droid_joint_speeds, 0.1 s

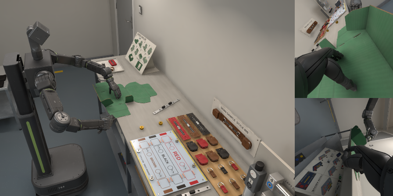R joints 14 72 -41 96 137 -40 -129, 451 -304 797, 53 22 -82, -8 97 21, 0, tips 28 65 79, 24 93 102, 5 34 54, -8 32 50, -19 31 46. L joints 61 27 -76 86 73 -52 -14, 535 1 834, 1 0 -100, -38 92 0, 81, tips 13 11 103, 17 -90 104, 3 -90 105, -11 -90 102, -24 -88 86. Torso joints 700. Base. Camera 185 -1696 1947, 29 78 -55, 94 -35 1

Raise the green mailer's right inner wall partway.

[0.20, -0.16, -0.04, -0.17, -0.16, -0.12, 0.14, 1.00, 0.000, 0.000, 0.000, 0.000, 0.000, 0.000, 0.000, 0.000, 0.000, 0.000, 0.000, 0.000, 0.000, 0.000, 0.000, 0.00, 0.00, 0.00, 0.01, 0.00, 0.00, 0.01, 0.00, 0.000, 0.000, 0.000, 0.000, 0.000, 0.000, 0.000, 0.000, 0.000, 0.000, 0.000, 0.000, 0.000, 0.000, 0.000, 0.000, 0.000, 0.000, 0.00]
